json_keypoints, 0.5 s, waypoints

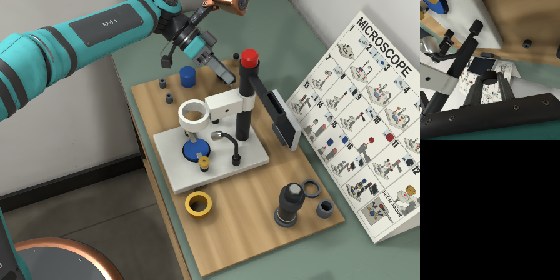R 627 406 129, 66 -52 -55, 15 81 -57, 31. Camera 488 -284 864, 8 57 -82, 99 -14 -1
{"arm": {"points": [548.0, 468.3, 194.9, 623.0, 386.0, 143.5, 630.8, 426.8, 114.5]}}

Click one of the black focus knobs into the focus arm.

{"arm": {"points": [503.8, 428.7, 188.2, 593.2, 346.1, 185.1, 590.3, 354.7, 145.0]}}
